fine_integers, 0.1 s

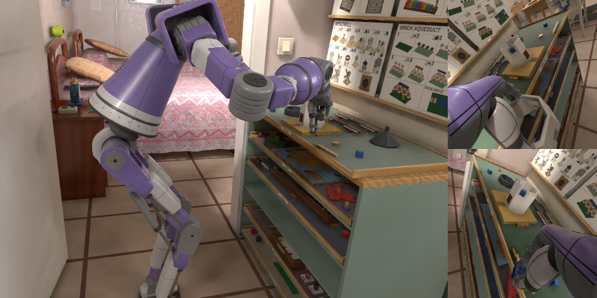R 464 -265 903, -2 -1 -100, 74 67 -2, 9, tips 14 28 126, 17 58 127, 6 45 62, -10 43 55. L 409 235 908, -1 1 -100, -77 63 2, 92, tips 15 6 124, 24 -101 125, 6 -101 126, -10 -43 55. Base. Camera -176 -1265 1235, 30 89 -35, 95 -30 5
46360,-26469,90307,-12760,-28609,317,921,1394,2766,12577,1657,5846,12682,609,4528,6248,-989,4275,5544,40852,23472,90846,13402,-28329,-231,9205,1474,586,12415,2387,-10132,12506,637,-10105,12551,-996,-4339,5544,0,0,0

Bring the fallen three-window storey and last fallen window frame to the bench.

50424,-26387,93307,-11006,-29380,25,0,1627,4337,12183,1810,4386,12188,604,4528,6236,-986,4237,5566,44261,23200,95546,11787,-29076,-49,7699,1496,-1043,12622,2368,-9268,12699,566,-9312,12562,-994,-4343,5537,-13,2,3
